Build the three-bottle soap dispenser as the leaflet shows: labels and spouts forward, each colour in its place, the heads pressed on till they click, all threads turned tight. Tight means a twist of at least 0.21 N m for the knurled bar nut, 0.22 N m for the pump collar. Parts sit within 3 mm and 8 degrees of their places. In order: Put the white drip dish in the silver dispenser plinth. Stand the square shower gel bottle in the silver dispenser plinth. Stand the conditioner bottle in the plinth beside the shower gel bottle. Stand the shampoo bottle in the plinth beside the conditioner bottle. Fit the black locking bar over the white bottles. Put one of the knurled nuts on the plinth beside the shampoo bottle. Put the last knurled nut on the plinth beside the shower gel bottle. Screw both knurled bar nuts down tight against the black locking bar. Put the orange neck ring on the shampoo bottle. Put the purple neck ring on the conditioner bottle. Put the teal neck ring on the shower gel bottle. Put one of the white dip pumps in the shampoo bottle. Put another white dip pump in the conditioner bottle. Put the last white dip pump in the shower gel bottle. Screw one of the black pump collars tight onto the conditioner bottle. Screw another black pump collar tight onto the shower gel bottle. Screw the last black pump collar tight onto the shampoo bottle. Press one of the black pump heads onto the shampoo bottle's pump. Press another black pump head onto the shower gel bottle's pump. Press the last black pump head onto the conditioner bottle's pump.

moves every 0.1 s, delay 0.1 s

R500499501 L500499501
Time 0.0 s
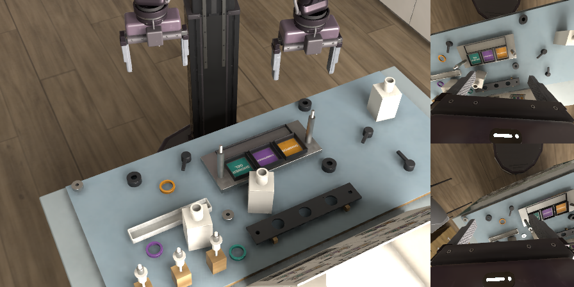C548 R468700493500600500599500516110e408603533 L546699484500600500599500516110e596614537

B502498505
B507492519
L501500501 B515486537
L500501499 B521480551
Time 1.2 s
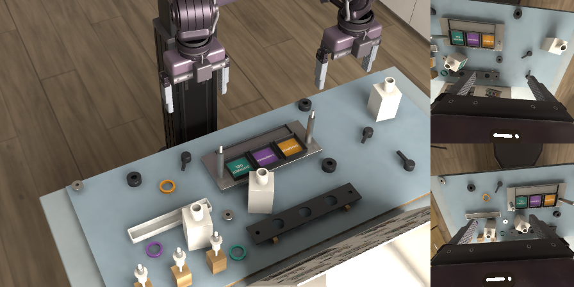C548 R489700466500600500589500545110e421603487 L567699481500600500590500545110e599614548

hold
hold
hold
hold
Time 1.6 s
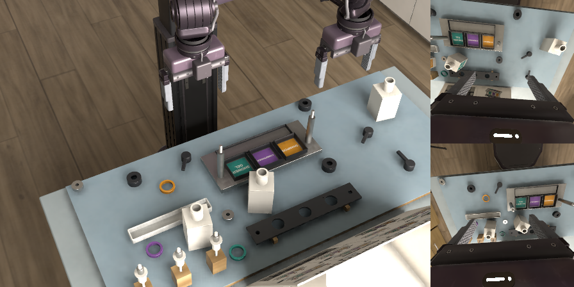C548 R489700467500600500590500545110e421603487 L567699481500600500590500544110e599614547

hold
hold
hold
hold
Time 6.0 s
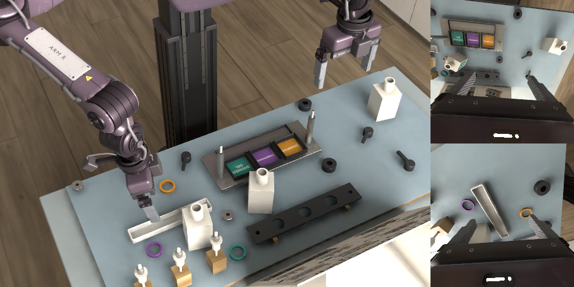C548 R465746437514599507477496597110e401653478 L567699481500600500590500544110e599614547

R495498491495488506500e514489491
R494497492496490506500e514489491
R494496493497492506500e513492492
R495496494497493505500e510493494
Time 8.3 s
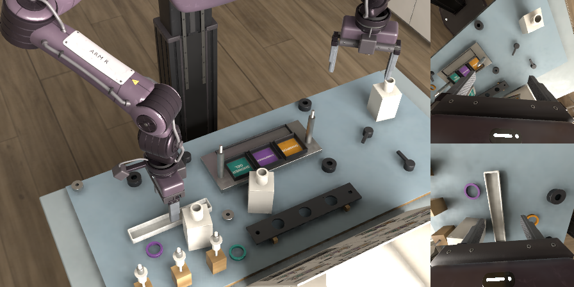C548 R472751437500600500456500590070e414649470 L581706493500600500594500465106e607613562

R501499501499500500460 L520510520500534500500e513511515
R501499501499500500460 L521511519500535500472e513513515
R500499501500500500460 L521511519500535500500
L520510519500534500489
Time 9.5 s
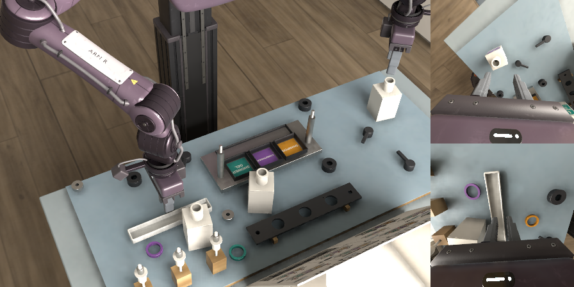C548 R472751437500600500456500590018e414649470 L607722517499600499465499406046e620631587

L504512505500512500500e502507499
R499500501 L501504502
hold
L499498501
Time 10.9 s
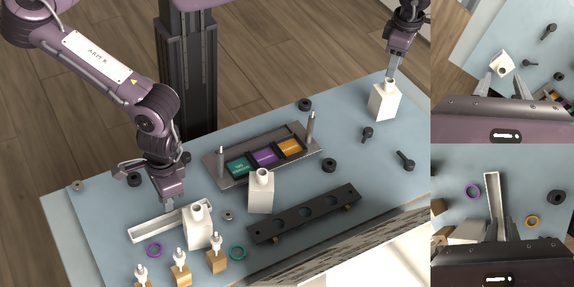C548 R472752437500600500456500590018e414650469 L609727519500600500451500413046e621633588

R499525502
R499518501
R499509501
hold
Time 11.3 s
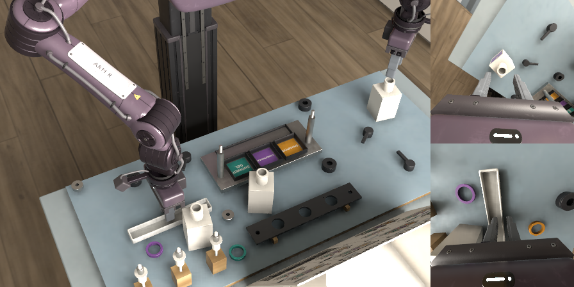C548 R472762437500600500455499590018e416653468 L609727519500600500451500413046e621633588

R500499501
R500500501499500500483
hold
hold
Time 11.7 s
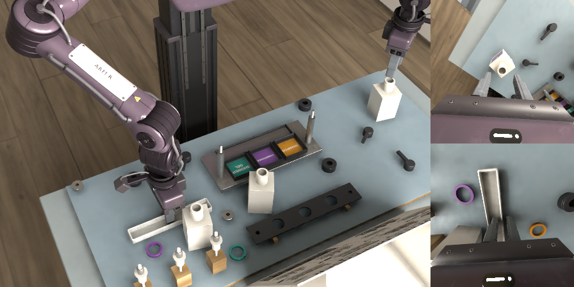C548 R472762437500600500455500590018e416653468 L609727519500600500451500413046e621633588

R499499501
hold
hold
hold
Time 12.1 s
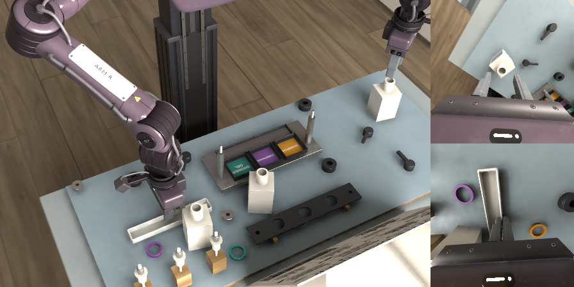C548 R472762437500600500455500590002e416653468 L609727519500600500451500413046e621633588

hold
R500480501
R501460502e492484504
R503450505e494479504
R506449509501500500500e497481503
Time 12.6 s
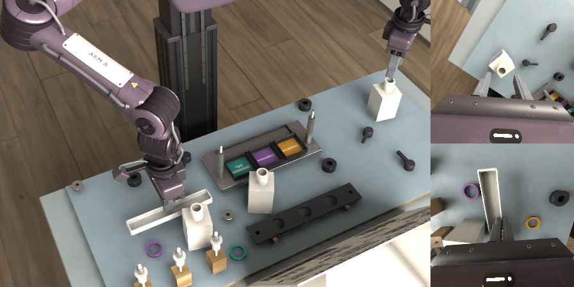C548 R473748438500600499455501590002e413648470 L609727519500600500451500413046e621633588

R512451514e499483502
R517458520e505481500
R524469528e513480497
R531480535e521480494
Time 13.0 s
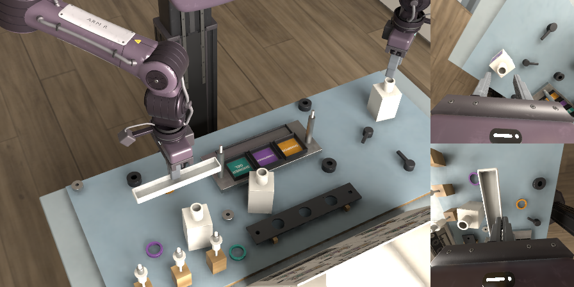C548 R480730446500600500456500590002e414639471 L608727519500600500451500413046e621633588

R534489538e527482492
R534494538e529488491
R534496539e531493491 L499499501
R534496540e536489493
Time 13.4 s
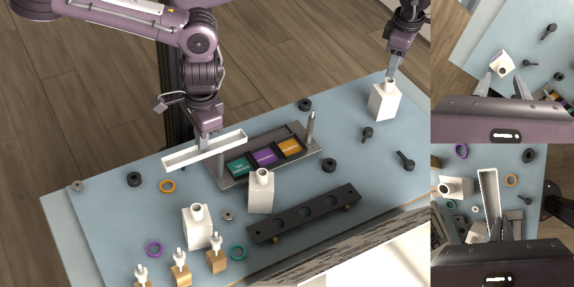C548 R496727463500600500456500590002e426633467 L609727519500600500451500413046e621633588

R534495539e539486495
R534496538e542488497
R534499539
R533504538
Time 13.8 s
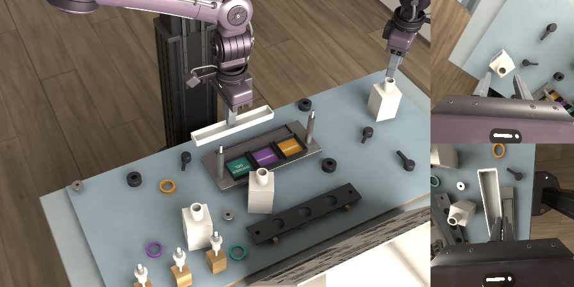C548 R511726480500600500456500590002e444629466 L609726519500600500451500413046e621633588

R528518533
R522531526
R513539516500501499500
R506540508
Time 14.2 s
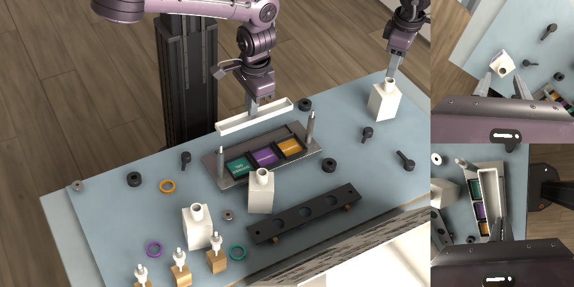C548 R522738491500600500456500590002e461636465 L609727519500600500451500413046e621633588

R500535503
R498526501
R498514501
hold
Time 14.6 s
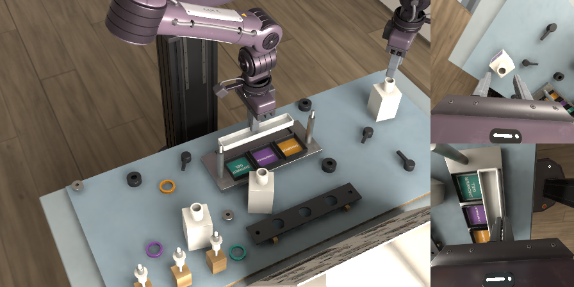C548 R522750492500600500456500590002e464644464 L609726519500600500451500413046e621633588

hold
R499499500
R499501500
R498507501
R497513501500499500500
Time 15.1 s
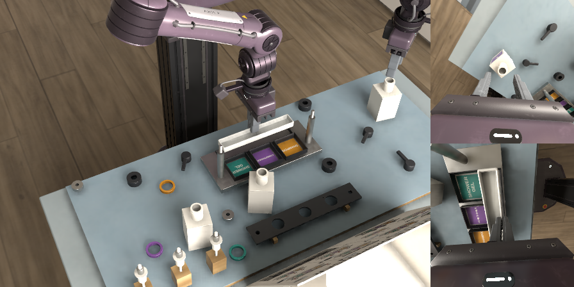C548 R522751492500600500456500590002e464645464 L609726519500600500451500413046e621633588

R498513501
R499511501
R498509501
R498508501
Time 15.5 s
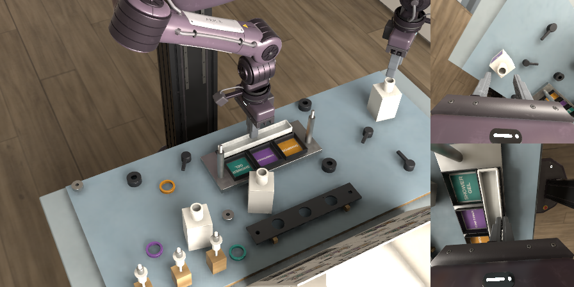C548 R522756492500600500456500590002e465649464 L609727519500600500451500413046e621633588

R499505501
hold
hold
hold
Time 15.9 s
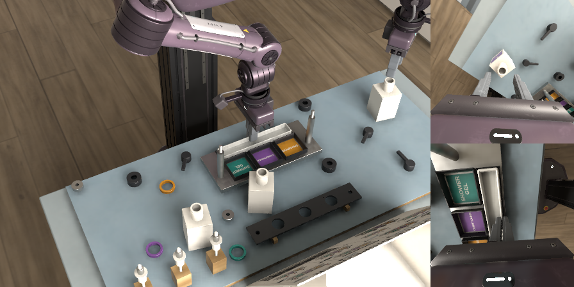C548 R522758492500600500455500590002e466650464 L609726519500600500451500413046e621633588

hold
R499500500500500500512
hold
hold
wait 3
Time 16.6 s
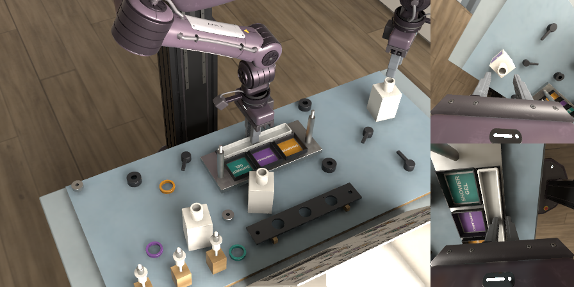C548 R522758492500600500455500590014e466650464 L609727519500600500451500413046e621633588

R498496500500502500500
R499478498500510500500
R499460493500518500506
R499455482500526500500
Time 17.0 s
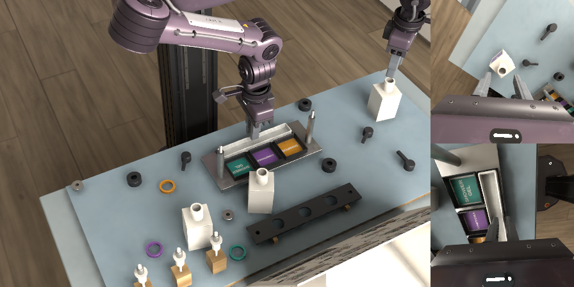C548 R522749491500600500469500595014e462646464 L609727519499600500451500413046e621633588

R500457471500532500520e481480499
R501463461500534500500e486476502
R501469455500533500532e489477503
R501475452500533500500e491486502
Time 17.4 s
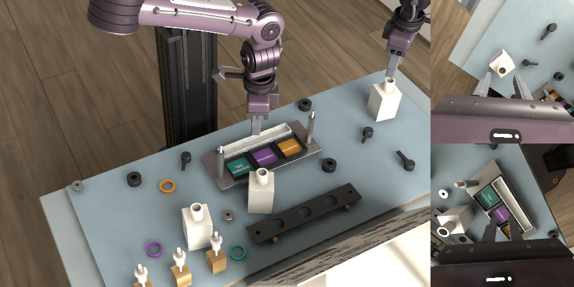C548 R523733474500600500518500598038e455636464 L609726519500600500451500413046e621633588

R502478450500533500500e497488503
R501481450500533500500e503488504
R501484452500531500500e505494502
R501496463499524500500e508503500
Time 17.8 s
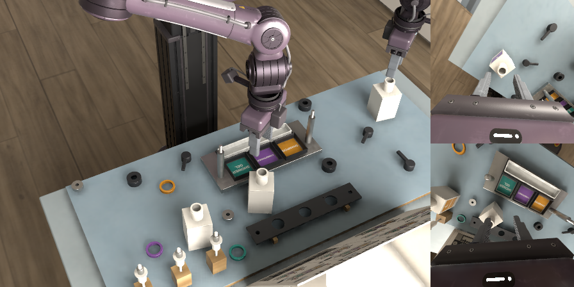C548 R524724452500600501563500577046e454631465 L609726519500600500451500413046e621633588

R500507476499516500500
R499507489500508500500
hold
hold
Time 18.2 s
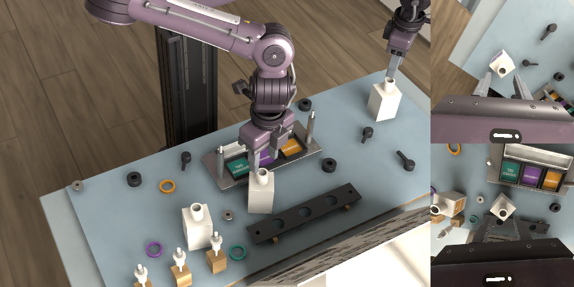C548 R524727446500600501575500567046e456634465 L609727519500600500451500413046e621633588

hold
hold
hold
R498500500
R498500500
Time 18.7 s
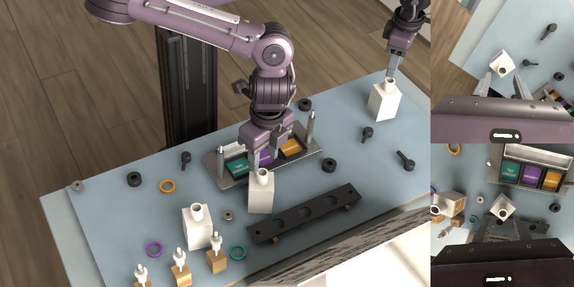C548 R524727446500600500574500567046e456634465 L609726519500600500451500413046e621633588

hold
hold
R499513502
R499526503
R499528502499500500500
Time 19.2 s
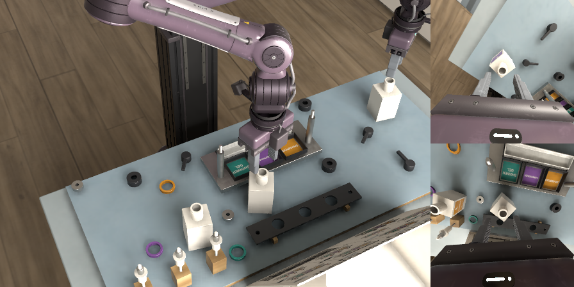C548 R524731446500600500574500567046e457637464 L609726519500600500451500413046e621633588

R499521501
R498516501
R498513501
R498507501
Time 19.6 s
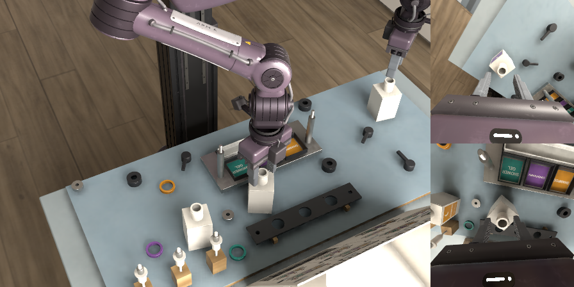C548 R524740446500600500574500567046e458641463 L609727519500600500451500413046e621633588

hold
hold
R499499501500500499468
hold
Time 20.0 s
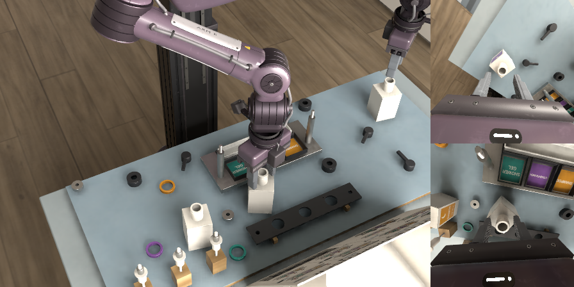C548 R524741446500600500574500567046e457642463 L609727519500600500451500413046e621633588

R499499500500500500500
hold
R498500501
hold
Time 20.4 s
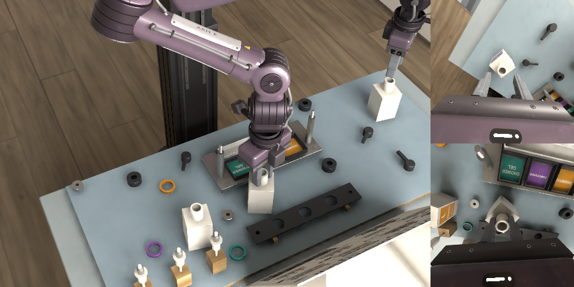C548 R524741446500600499574500567025e458642463 L609727519500600500451500413046e621633588

hold
hold
R498491501500489500500e503490502
R498481502500477500500
R498478505500471500500
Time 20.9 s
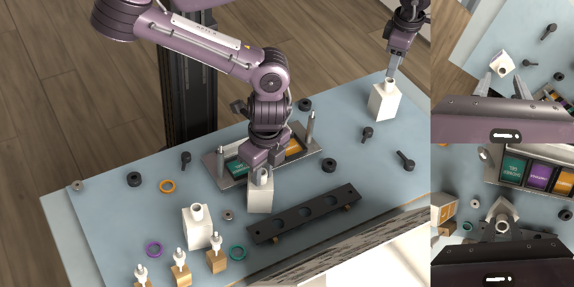C548 R524739446500600500566500575025e457638464 L609726519500600500451500413046e621633588

R495481508500468500500
R494483510500467500500
R494485511500467500500e498482505
R493487513500467500500
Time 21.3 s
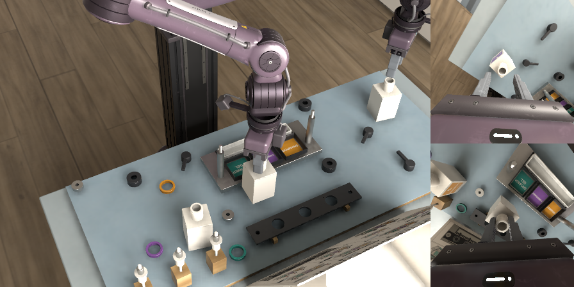C548 R523731450500600500523500597025e455630466 L609727519500600500451500413046e621633588

R492488515500467500500
R491490516500468500500
R491491516500468500500
R491492516500467500500e497487505
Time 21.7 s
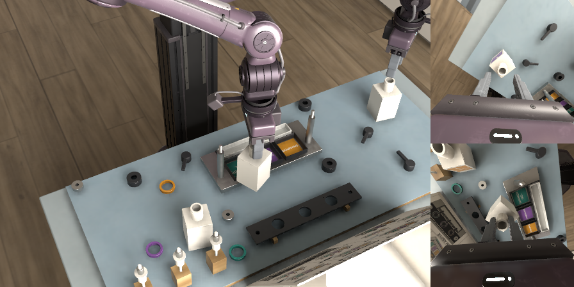C548 R520726456500600500473500596025e451624467 L609727519499600500451500413046e621633588

R491493516500467500500e498486506
R491493517500467500500
R492494518501467500500
R491496517501467500500
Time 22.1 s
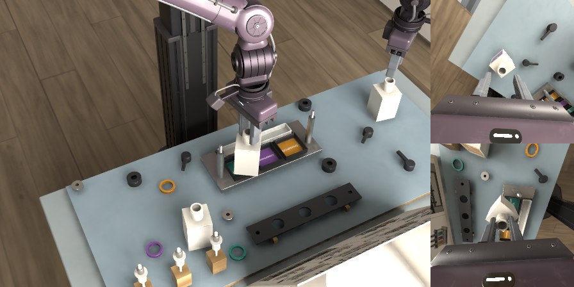C548 R516723463500600500429500571025e449619470 L609727519499600500451500413046e621633588

R491499516500469500500
R493506512500476500500
R496512507500484500500
R498510503500492500500
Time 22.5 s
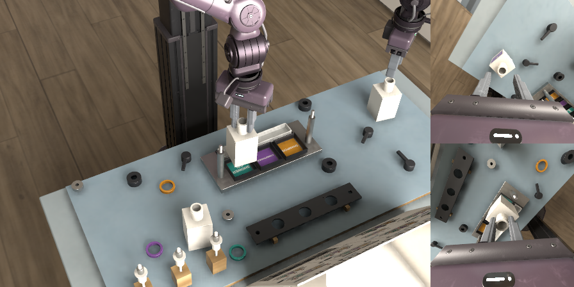C548 R514725469500600500407500536025e449618470 L609726519500600500451500413046e621633588

hold
hold
hold
hold
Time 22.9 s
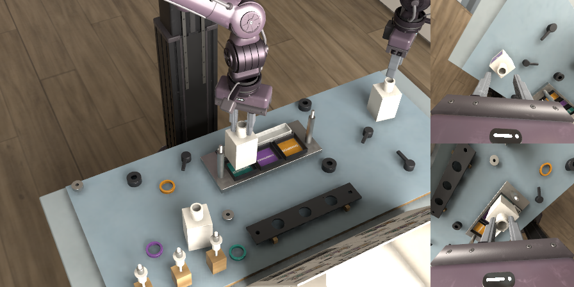C548 R514727469500600500405500532025e449618470 L609727519499600500451500413046e621633588

R498499501
R498503501
R499511503499500499500
R499515503
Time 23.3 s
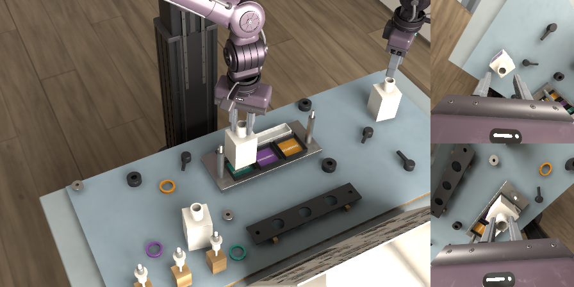C548 R514728470500600500405500532025e449619469 L609726519500600500451500413046e621633588

R499513502e504513494
R499510501e502514494
R498509501e501514495
R498508500e502512496
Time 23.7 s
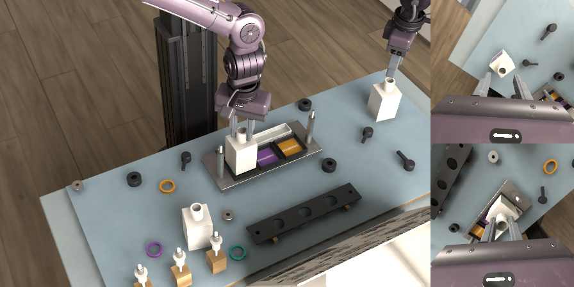C548 R514734470500600499405501532025e450625467 L609727519500600500451500413046e621633588

R499508500
R499506501
hold
R498504501
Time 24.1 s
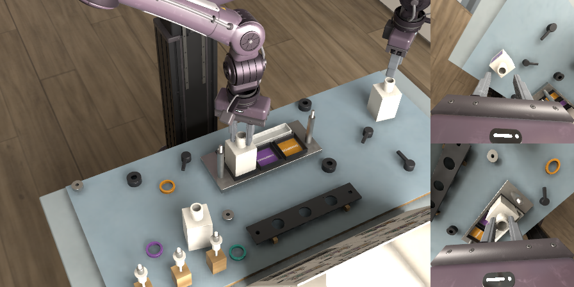C548 R514736470500600499405501532025e450626466 L609726519500600500451500413046e621633588

hold
hold
L499513500500500499500
L498525500e504516492
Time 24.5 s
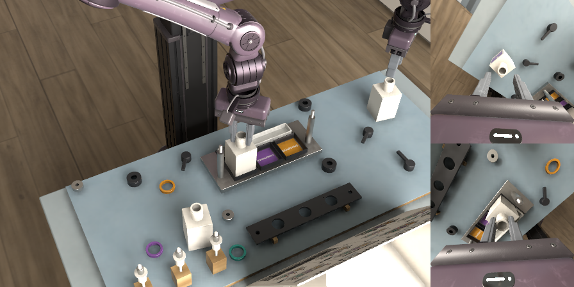C548 R514736470500600500405500532025e450627466 L609727519500600500451500413046e621634587

L498526500e504519492
L499521500e503515495
L499516500
L498512501
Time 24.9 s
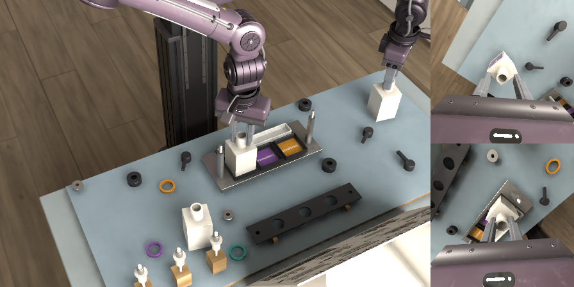C548 R514736470500600500405500532025e450627466 L609738519500600500451500413046e622640585

L498506500
hold
hold
R498504502500500500513 L499499501500500499468
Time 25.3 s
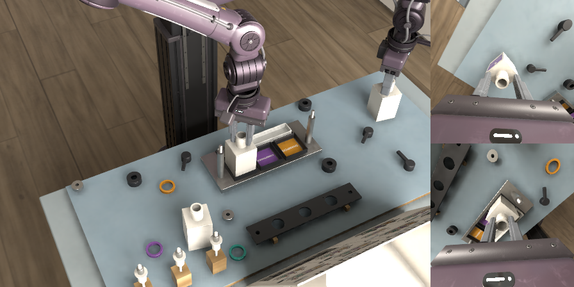C548 R514736470500600500405500532025e450627466 L609741519500600500451500413046e622641585

hold
hold
hold
hold
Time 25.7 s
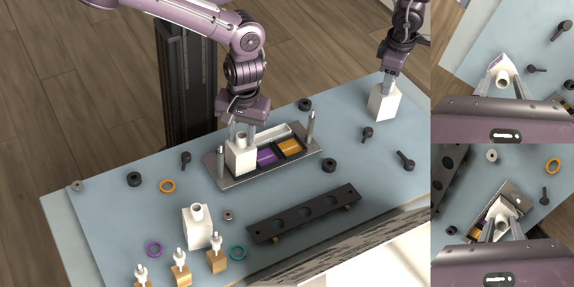C548 R514737470500600500405500532038e451627466 L609741519501600500451501413034e622641585

hold
hold
hold
R499499500
